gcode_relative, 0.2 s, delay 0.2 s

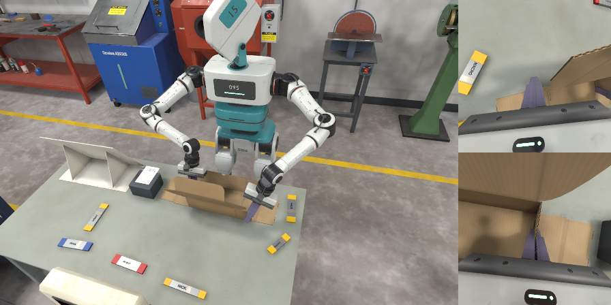R 513 -118 818, 29 0 -96, 0 -100 0, 2. L 605 177 853, 25 -34 -90, -1 -94 35, 0. Base. Camera 1276 380 1869, -70 -27 -67, -30 95 -7

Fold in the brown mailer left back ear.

T1 G91 G1 X0.0 Y0.0 Z0.0 A0.0 B0.0 C0.0 S0.0
T2 G91 G1 X-31.0 Y-14.9 Z1.7 A2.2 B0.0 C0.2 S0.8
